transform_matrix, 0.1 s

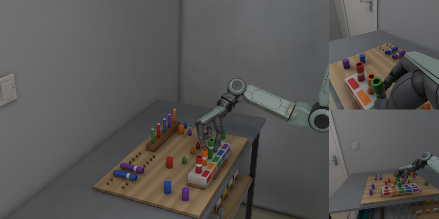R 447 273 108, -34 39 -86, 75 66 1, 8, tips 20 37 149, 21 73 151, 8 54 76, -14 52 67. Base. Camera -293 1582 899, 54 -74 -39, -81 -59 0
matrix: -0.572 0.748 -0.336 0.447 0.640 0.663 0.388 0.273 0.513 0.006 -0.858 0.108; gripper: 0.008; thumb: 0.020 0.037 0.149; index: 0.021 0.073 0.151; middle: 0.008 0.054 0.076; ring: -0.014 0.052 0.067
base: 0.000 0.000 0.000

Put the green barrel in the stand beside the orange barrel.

matrix: -0.546 0.749 -0.377 0.449 0.611 0.663 0.433 0.270 0.574 0.006 -0.819 0.103; gripper: 0.000; thumb: 0.021 0.050 0.145; index: 0.024 0.060 0.146; ring: -0.014 0.051 0.067
